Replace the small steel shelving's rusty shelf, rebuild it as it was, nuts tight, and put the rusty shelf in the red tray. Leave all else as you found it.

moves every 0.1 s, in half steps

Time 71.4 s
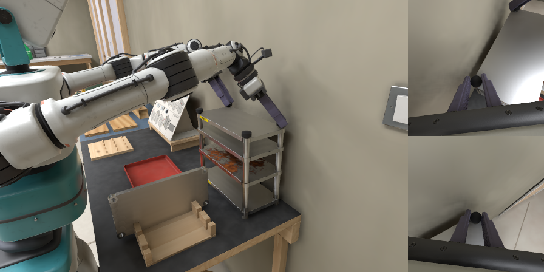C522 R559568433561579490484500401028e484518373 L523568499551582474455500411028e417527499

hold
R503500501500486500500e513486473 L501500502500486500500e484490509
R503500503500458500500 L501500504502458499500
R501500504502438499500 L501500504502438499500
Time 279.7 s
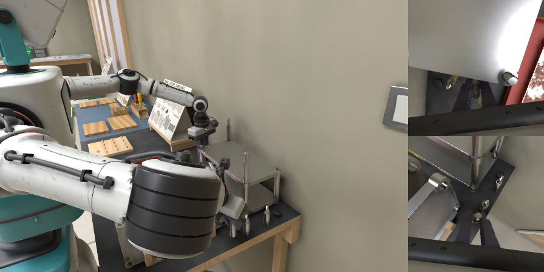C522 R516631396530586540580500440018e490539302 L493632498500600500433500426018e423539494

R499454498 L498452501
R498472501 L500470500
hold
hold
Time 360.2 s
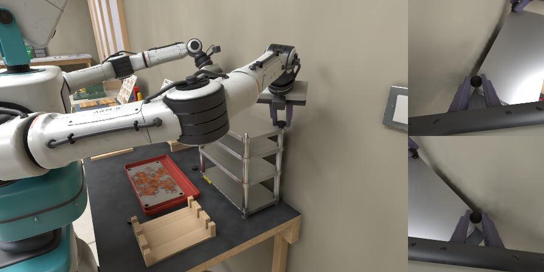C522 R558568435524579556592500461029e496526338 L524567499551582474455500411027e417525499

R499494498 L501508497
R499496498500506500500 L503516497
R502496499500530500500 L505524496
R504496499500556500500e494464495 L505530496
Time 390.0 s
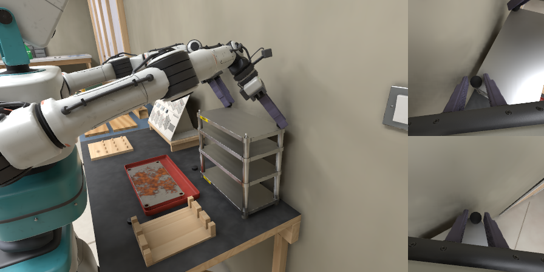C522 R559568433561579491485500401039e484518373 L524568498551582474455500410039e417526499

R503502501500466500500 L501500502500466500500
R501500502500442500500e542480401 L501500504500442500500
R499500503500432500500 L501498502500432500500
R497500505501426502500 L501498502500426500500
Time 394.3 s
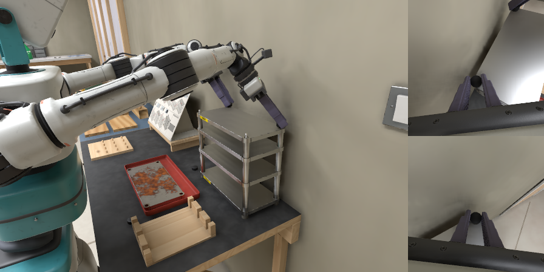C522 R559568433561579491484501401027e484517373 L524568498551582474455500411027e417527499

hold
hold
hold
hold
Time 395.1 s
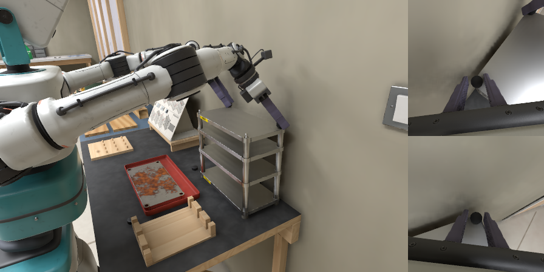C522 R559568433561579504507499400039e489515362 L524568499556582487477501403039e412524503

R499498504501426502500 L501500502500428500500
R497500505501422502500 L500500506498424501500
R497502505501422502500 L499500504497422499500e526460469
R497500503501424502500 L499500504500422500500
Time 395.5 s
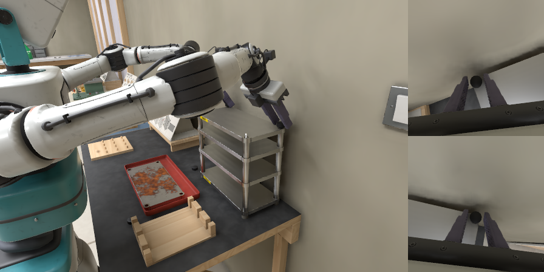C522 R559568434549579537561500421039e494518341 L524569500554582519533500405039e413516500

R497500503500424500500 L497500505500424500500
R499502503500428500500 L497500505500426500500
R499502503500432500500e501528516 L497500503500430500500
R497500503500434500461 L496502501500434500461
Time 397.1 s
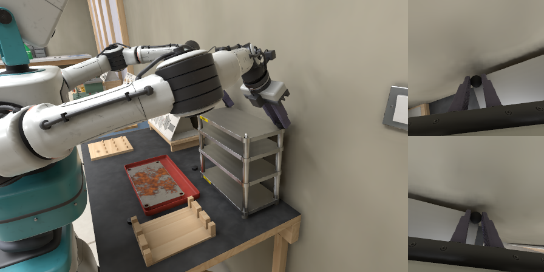C522 R559568434553579531550500414027e493516344 L524568500556582512521500402027e412518502

R503500495500578500500e472482599 L501500496500578500500
R502500493500574500500 L501500496500574500500
R502500493498570501500 L501500496502570499500
R501500496497554499512 L499500496502554499512
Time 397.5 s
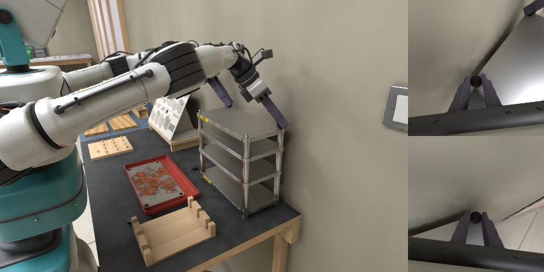C522 R559568433561579497495500400027e486515367 L524568499554582480465500406027e414526501

R499500496499524498500 L499500498502526499500
R499500498
hold
hold
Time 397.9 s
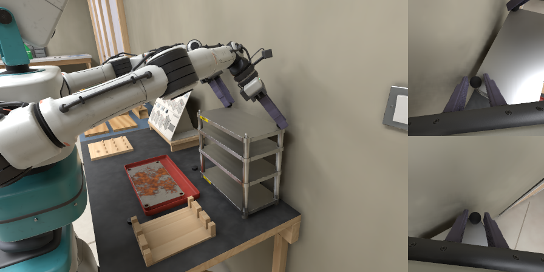C522 R559568433561579490484500401039e483517373 L524568498551582474454500411039e417526499

hold
R501500502500484500500 L501500502500484500500e487490512
R501500502500458500500 L503500501500456500500
R501498502500438500500 L501498502500438500500
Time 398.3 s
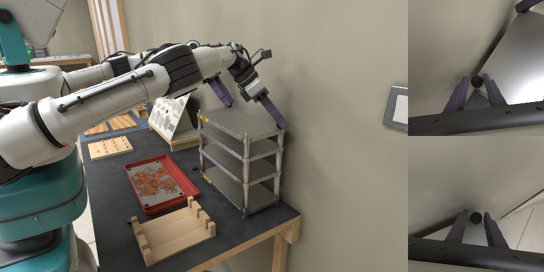C522 R559568433562579499499500400039e487515365 L524569499554582483469500405039e413525502

R499500503501430502500e534490395 L501498502500430500500
R497500505501424502500 L499500504500424500500
R497502505501422502500 L499500504497422499500e514456477
R497502505501422502500 L499500504497422499500
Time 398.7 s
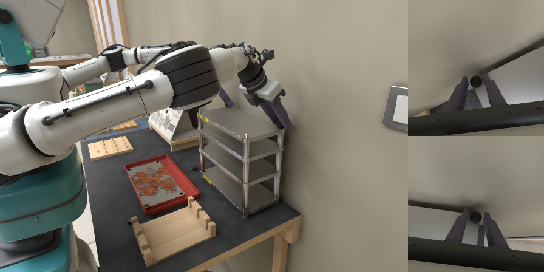C522 R559568434552579532553500415039e493516344 L524568500556582514524500403039e412517501

R497500505500424500500 L499500504500424500500
R497500503500426500500 L497500505500426500500
R499500503500428500500 L497500503500428500500
R499500503500432500500 L497500503500432500500
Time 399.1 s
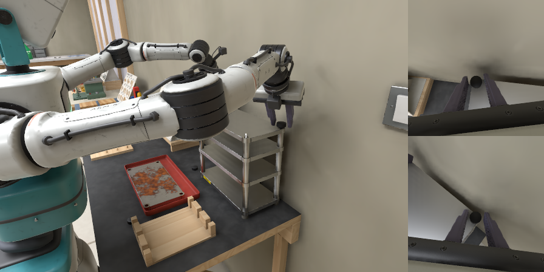C522 R558568435526579555590500457039e496525338 L523568501539582542573500432039e423513488

R496502501500440500461 L496502501500440500461e557506421
R496502501501464497500 L498502501500466500500
L500498500500490500500
R498498501
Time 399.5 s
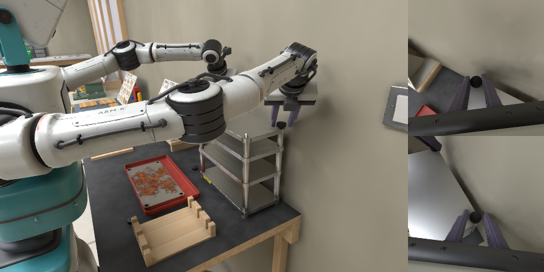C522 R558568435510579561599500484036e496528345 L523568501526582551589500455028e431514477

R500500500498500501500 L499500498
hold
R500500500500506500500 L500500500500506500500
R502500499500532500500e505484461 L501500497500530500500
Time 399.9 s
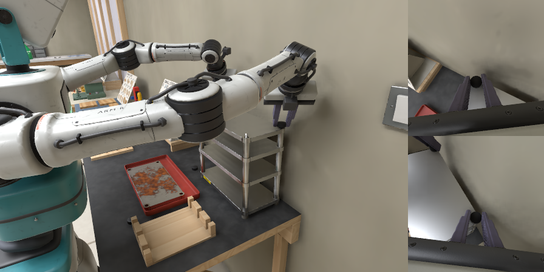C522 R558568435511579561598500483027e496528345 L523568501527582551588500453027e430514478

R504500499498556501500 L503500497500556500500
R503500497500566500500 L503500497498568501500
R503500497500570500500 L503500497499572503500
R503500497498574501500 L503500495501574502500e445512559
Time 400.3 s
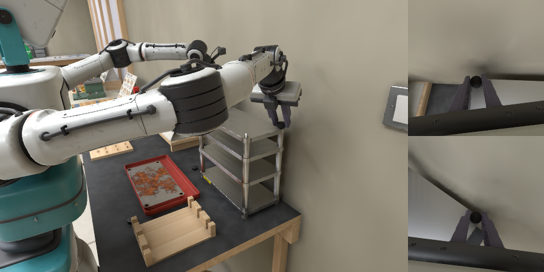C522 R559568435538579549579500439027e495520337 L524568500547582533557500418027e418514494

R503500497498578501500 L501500496500578500500
R503500495500580500500 L501500496500580500500
R502500493500580500500e475476589 L501500496501580502500
R502500493501578502500 L501500496501576502500
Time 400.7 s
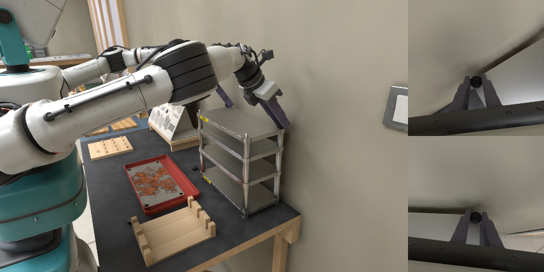C522 R559568434559579519531500405027e491513352 L524568499557582500500500400027e411520503

R502500493500572500500 L499500496500572500500
R501500496500566500500 L499500496502566499512
R499500496500542500500 L499500496502542499500
L499500498502516499500
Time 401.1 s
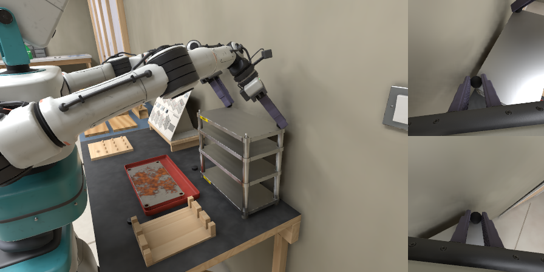C522 R559568433561579490485500401027e483516373 L524568499552582474456499410027e417526499

hold
L500500500503496501500
L501500504503470501500e472486519
L501500504500442500500
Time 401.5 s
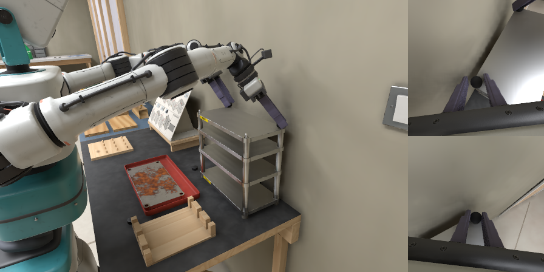C522 R559568433561579490485500401027e483516373 L524568499553582479463500407039e415525501

L499500504499430498500
L501500504500426500500e487456498
L499500504498422501500
L499498504498416501500
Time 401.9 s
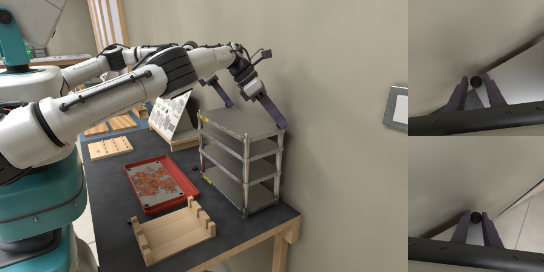C522 R559568433561579491485500401027e483516373 L524568500556582511518500402039e411516501

L497500505500408500500
L497500505500406500500
L497500505500408500500
L497500503500418500461e575506399
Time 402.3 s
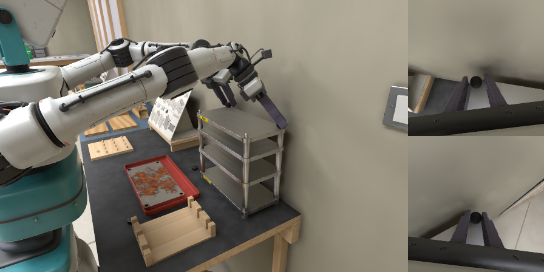C522 R559568433561579491485500401027e483516373 L523568501536582544577500437039e425513485

L497500499500452500500
L497500499500484500500
hold
hold
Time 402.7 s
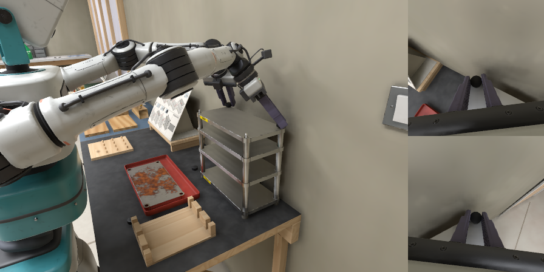C522 R559568433561579491485500401027e483516373 L523568501526582551589500455028e431513476

hold
L502500499500508500500
L502500499500538500500
L503500497500570500500
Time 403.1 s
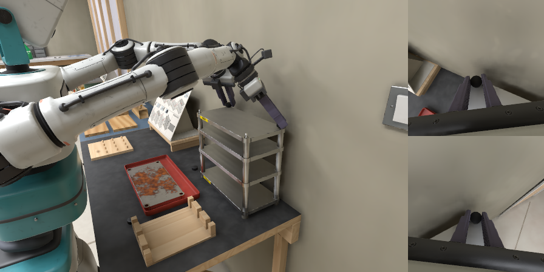C522 R559568433561579491485500401027e483516373 L523568501532582548583500444027e428512482

L503500497500582500500
L503500497500582500500e435508573
L503500495500582500500
L503500495500582500500
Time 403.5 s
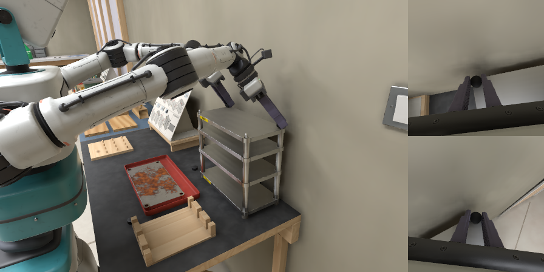C522 R559568433561579491485500401027e483516373 L524568500554582520535500406027e413514499

L503500495500580500500
L501500496500578500500
L501500496502576499500
L501500496502574499500
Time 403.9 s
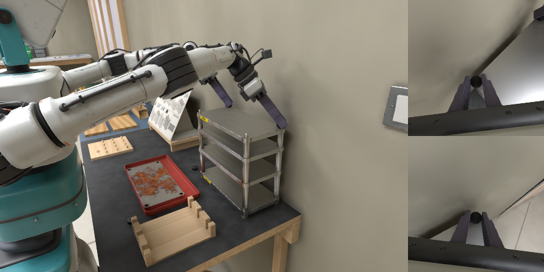C522 R559568433561579491485500401027e483516373 L524568499556582486476500403027e412524503

L499500496502550499500
L499500498502520499500
hold
hold
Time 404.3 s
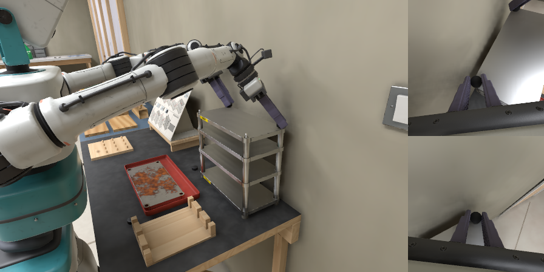C522 R559568433561579491485500401027e483516373 L524568499551582474455500411027e417526499

R500500500498500501512 L500500500500500500512
hold
hold
hold
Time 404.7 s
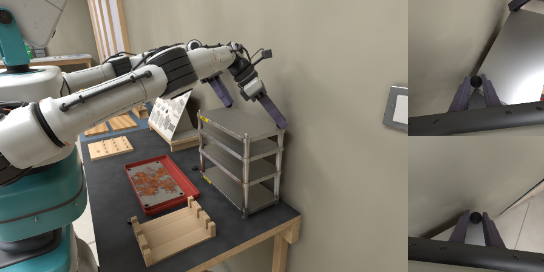C522 R559568433561579490485500401039e483517373 L524568499551582474455500411027e417526499

hold
hold
hold
R501500502500478500500e517482455 L501500502502478499500
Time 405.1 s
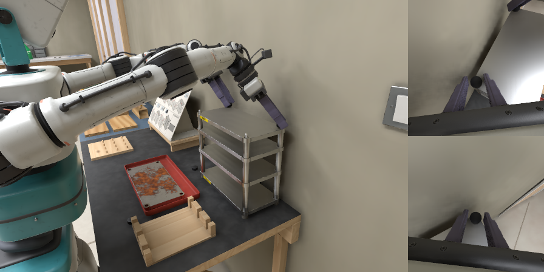C522 R559568433561579492487499401039e483517373 L524568499552582475457500410039e417526499

R501500504500448500500 L501500504500448500500
R500498500503434501500 L501498502500434500500
R499498503503428501500 L501498502500428500500
R499500504501424502500e527506404 L499500504500424500500
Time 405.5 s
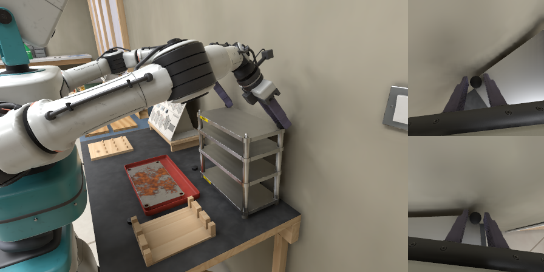C522 R559568434557579523537500407039e491513352 L524568499557582505507501400039e411521503

R497502505501422502500 L499500504498422501500
R497500505500424500500 L499500504497422499500
R497502503500424500500 L499500504499424498500
R497500503500426500500 L497500505500426500500
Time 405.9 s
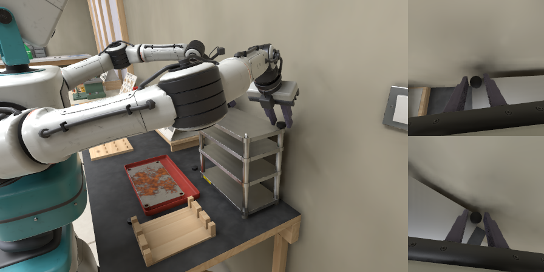C522 R558568435535579550582500443039e495520338 L524568500546582535561500421039e418515495

R497500503500430500500 L497500503500430500500
R497500503500432500500 L497500503500432500500
R496502501500446500461 L496502501500446500461
R496502501499472498500 L497502499500474500500
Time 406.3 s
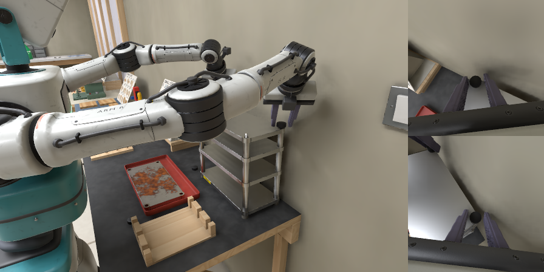C522 R558568435509579561599501483039e496527345 L523569501526582551589500454039e430516479

hold
hold
hold
hold
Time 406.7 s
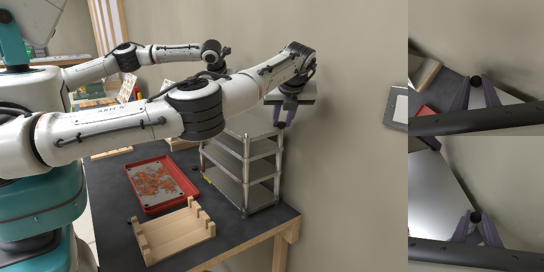C522 R558568435509579560599500485027e495527346 L523568501526582551589500455027e431516478

R502498499500514500500 L500500500500508500500
R504498499500542500500 L502500499500526500500e478486532
R504498499500560500500 L502500499500538500500
R503498497500568500500 L502500499500544500500
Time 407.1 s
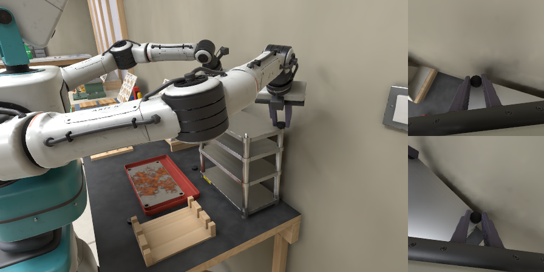C522 R558568435529579554588500453027e496525338 L523568501536582545578500437027e426514485

R505498496500572500500 L504500499500544500500
R503498497500576500500 L502498499500528500500
R503498497500578500500 L500498500500510500500
R505498496500560500500 L499498498500506500500
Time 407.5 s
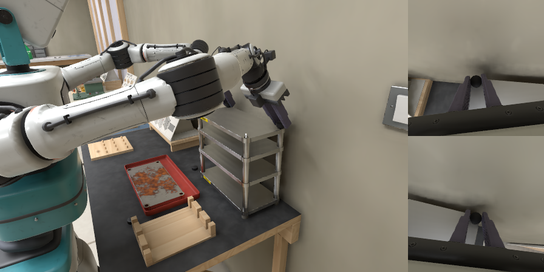C522 R559568435553579531551499414029e494517343 L523568500543582537565500424027e421514492

R505500496500534500500 L495498497500508500500
R502500499501518502500 L497498497500510500500
R498500501501514502500 L500498494501512502500
R494500500500514500500 L505498494501514502500
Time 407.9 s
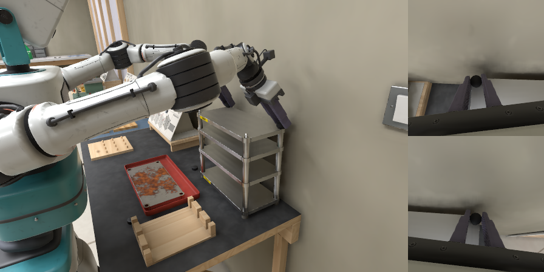C522 R560568434556579524540499408029e493516348 L523568500545582535562500421027e419514493

R491498499500512500500 L508500498500516500500
R492498496500512500500 L506500500500516500500
R492496494501512502500 L506502505499516498500
R496498493501510502500 L501500504501514497500
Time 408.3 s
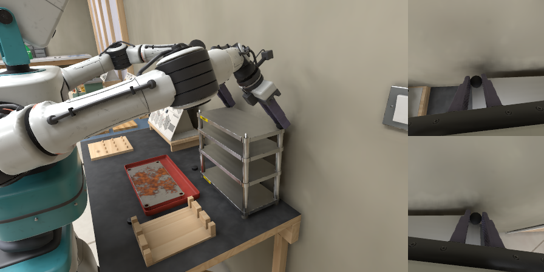C522 R559568434559579520532500405029e492516350 L524568500548582531554500416028e418515495

R501498496501510502500 L497500503502514499500
R504500499500512500500 L494498500502514499500
R507502502500512500500 L492498496500514500500
R505502503500512500500 L496496493500514500500
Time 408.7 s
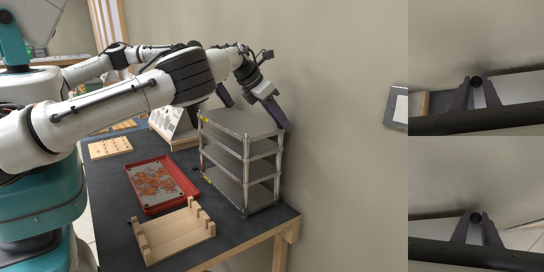C522 R560568434559579515525500403029e491516353 L523568500551581527548500412029e416516497

R501502504500512500500 L499496490501514502500
R498500501500512500500 L500498494501514502500
R495498497500512500500 L501498497500516500500
R497498497502522499500 L502500499500526500500e485504513
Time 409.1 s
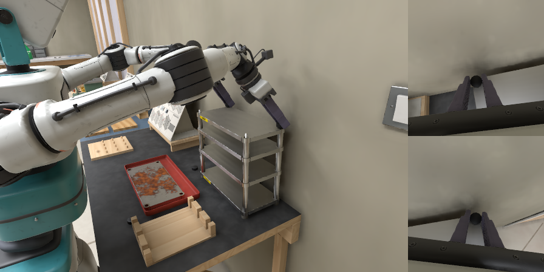C522 R560568434561579509515500401028e490516357 L524568500553582523539500408029e415517499

R497498497500536500500 L501500497500538500500
R497498499499530498500 L499500498500532500500
hold
L499500498500504500500
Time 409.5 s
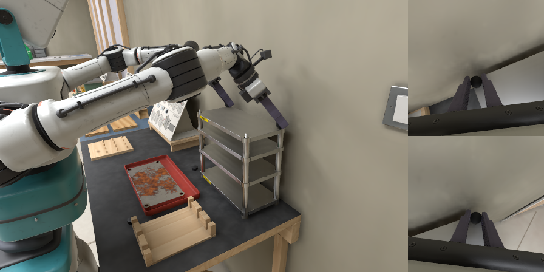C522 R559568433562579500501499400027e488516364 L524568500556582514523500403029e412518501

hold
hold
hold
hold
R503498501
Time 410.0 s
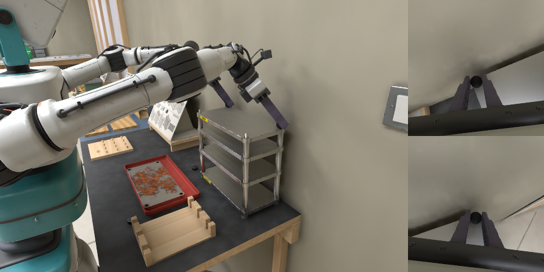C522 R559568433562579500501499400027e488516364 L524568500556582514523500403029e412518501

hold
hold
R502498499502504499512
hold
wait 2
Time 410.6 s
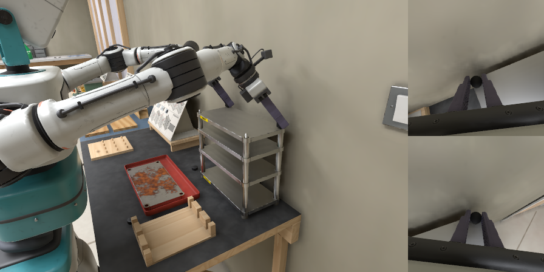C522 R559568433561579500501499400027e488517365 L524568500556582514523500403029e412518501

hold
hold
R498502501500498500500
R501502502498466501500e517490448
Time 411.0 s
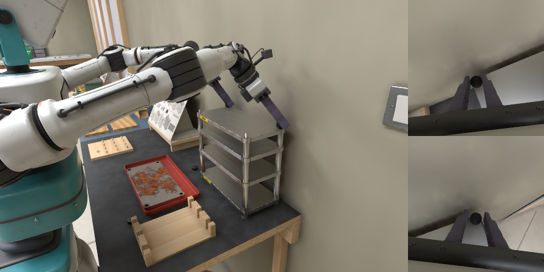C522 R560568433562579500500500400039e488516365 L524568500556582514523500403029e412518501

R499500504500428500500
R499500503501412502500
R497500503501410502500e524520402
R497498505502426499461
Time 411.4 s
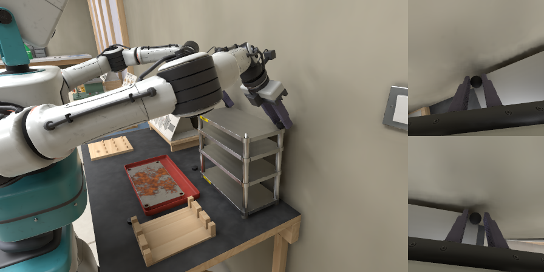C522 R559568434550579534557499418039e494518343 L524568500556582514523501403029e412518501

R499498503502462499500
hold
hold
R500500500500500500500
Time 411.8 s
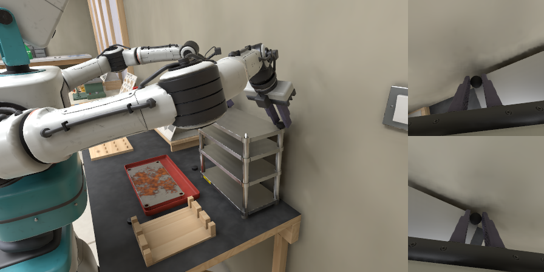C522 R559568435544579543570500429028e495520339 L524568500556582514523500403029e412518501

hold
hold
R504502499500502500500
R504502501
R503502503500504500500
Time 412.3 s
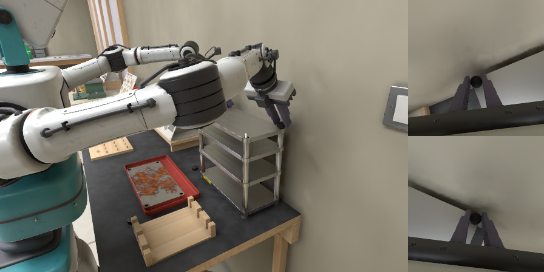C522 R559568435544579543570500428028e495520339 L524568500556582514523500403029e412518501

R499502504
R496500501500504500500
R495500497500506500500
R494498495
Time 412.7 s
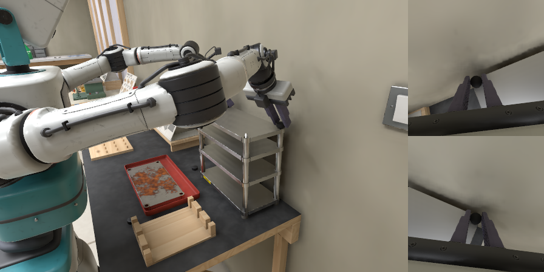C522 R559568435545579542569499428028e495519339 L524568500556582514523501403029e412518501

R498498492501506502500
R502498493501508502500
R505500496
R508502500498508501500
